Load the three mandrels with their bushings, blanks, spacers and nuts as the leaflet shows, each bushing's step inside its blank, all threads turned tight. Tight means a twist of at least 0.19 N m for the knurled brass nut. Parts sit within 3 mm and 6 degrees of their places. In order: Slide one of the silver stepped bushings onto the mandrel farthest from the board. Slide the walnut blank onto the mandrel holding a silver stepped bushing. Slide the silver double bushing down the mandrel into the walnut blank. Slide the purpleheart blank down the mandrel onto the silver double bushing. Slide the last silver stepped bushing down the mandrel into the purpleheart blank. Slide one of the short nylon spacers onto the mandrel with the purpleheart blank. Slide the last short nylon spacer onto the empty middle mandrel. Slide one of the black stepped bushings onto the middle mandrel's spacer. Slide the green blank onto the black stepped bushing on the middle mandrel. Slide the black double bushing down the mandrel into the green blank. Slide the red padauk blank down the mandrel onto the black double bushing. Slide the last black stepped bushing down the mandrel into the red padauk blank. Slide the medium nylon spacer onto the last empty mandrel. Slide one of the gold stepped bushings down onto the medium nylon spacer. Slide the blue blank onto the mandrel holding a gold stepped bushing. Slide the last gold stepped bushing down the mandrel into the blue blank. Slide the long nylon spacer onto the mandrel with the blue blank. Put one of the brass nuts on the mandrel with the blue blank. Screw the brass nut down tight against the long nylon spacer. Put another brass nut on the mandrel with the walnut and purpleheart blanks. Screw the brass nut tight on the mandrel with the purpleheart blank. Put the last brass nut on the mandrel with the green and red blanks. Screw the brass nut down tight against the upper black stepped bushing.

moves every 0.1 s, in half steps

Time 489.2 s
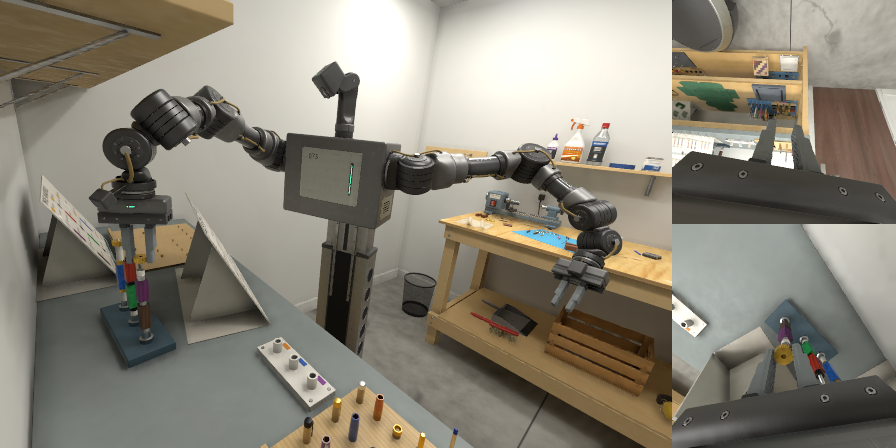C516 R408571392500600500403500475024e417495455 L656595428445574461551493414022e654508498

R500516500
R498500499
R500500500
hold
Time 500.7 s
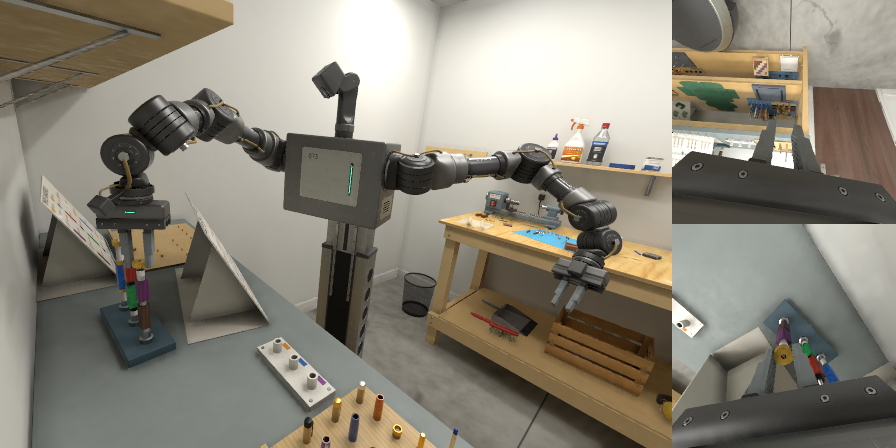C516 R407574392500600500403500475024e417496455 L656595428445574461551493414022e654508498

R500508500
hold
hold
R500506500500544500500
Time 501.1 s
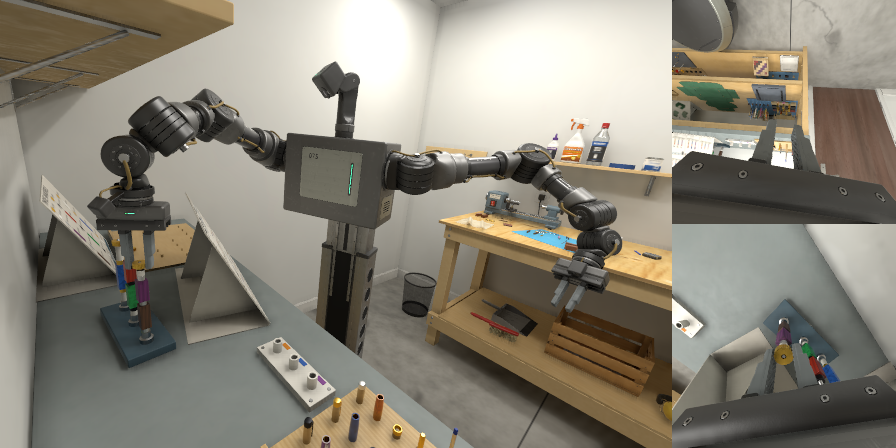C516 R407574392500600500403500476024e417497455 L656595428445574461551493414022e654508498

R500506500500590500500e496512498
R500506500500618500500e496510498
R500506500500618500500e495500502
R500506500500620500500e498504499
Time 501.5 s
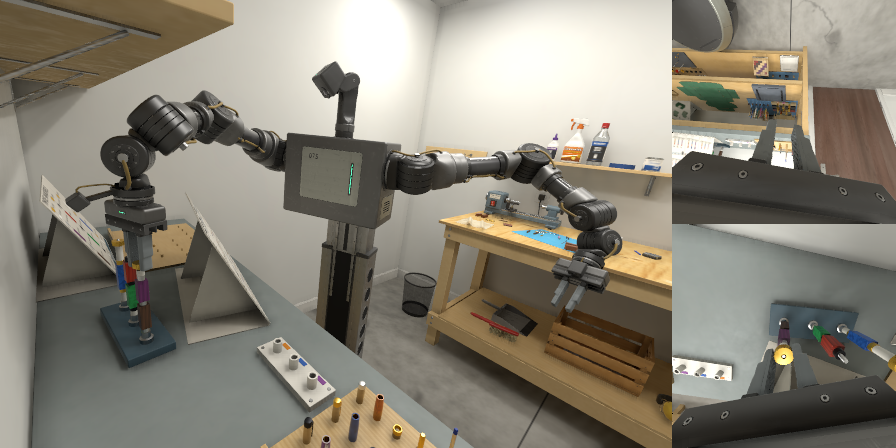C516 R408574392500600500413500549024e416498454 L656595428445574461551493414022e654508498

R498506499500620500500e498504499
R498506499500620500500e498504499
R498506499500620500500e497502501
R497506501500620500500e501504498
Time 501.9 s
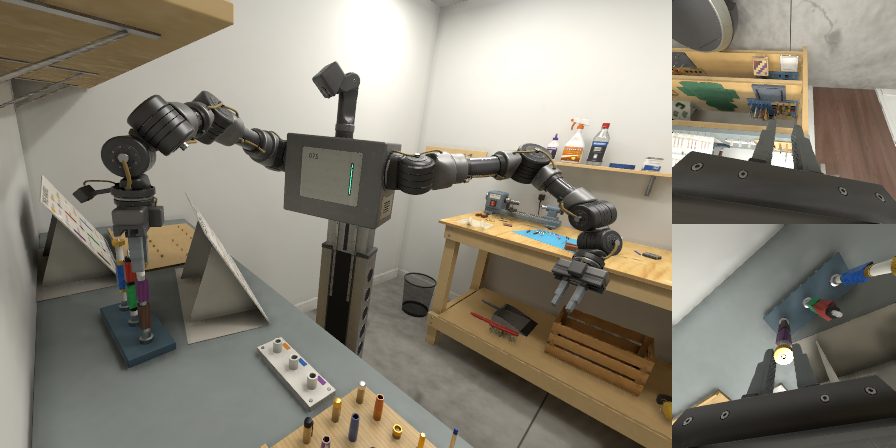C516 R408574391500600500475500597024e417498454 L656596428445574461551493414022e654508498

R497506501500620500500e498504499
R497506501500622500500e498504499
R497506501500620500500e501504498
R497506501500620500500e501504498
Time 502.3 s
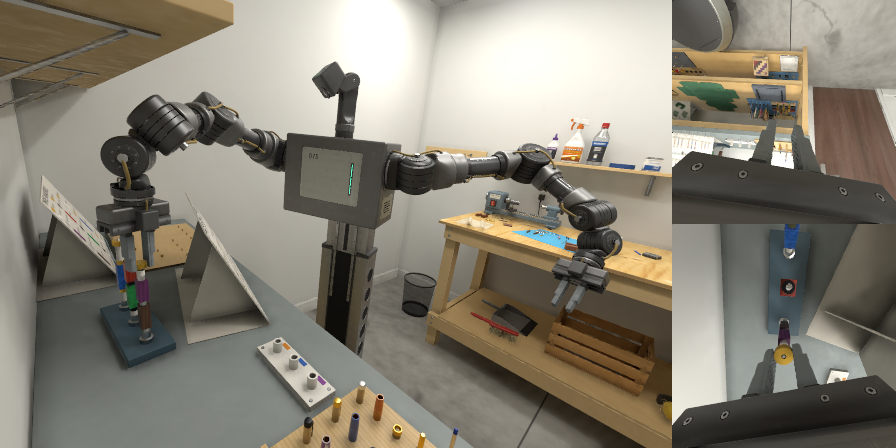C516 R408574391500600500552500585024e417499454 L656595428445574461551493414022e654508498

R497506501500620500500e497498501
R497506501500620500500e495500502
R499506502500622500500e495500502
R499506502500622500500e497502501
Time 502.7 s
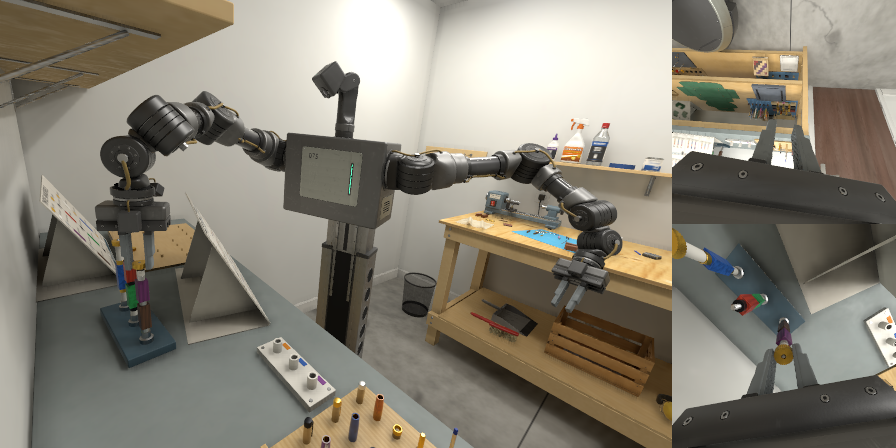C516 R408574391500600500598500521024e417498454 L656595428445574461551493414022e654508498

R498506504501614498500e498504499
R498506504501574498500
R499506502500534500500
hold
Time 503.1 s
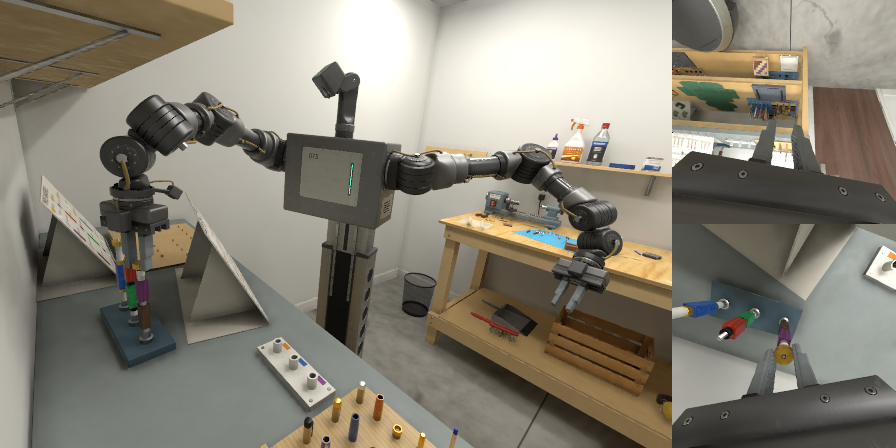C516 R407574391500600500598500478024e417499454 L656595428445574461551493414022e654508498

hold
hold
R500500500
hold
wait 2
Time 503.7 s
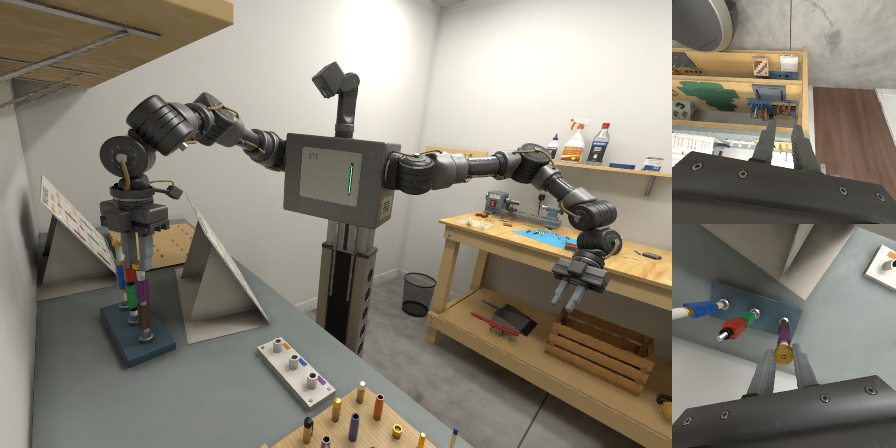C516 R407574391500600500597500478024e417499454 L656595428445574461551493414022e654508498

R499502502500454500510
R499504502500408500508
R498504504500378500500
R499502502500376500500e498484506
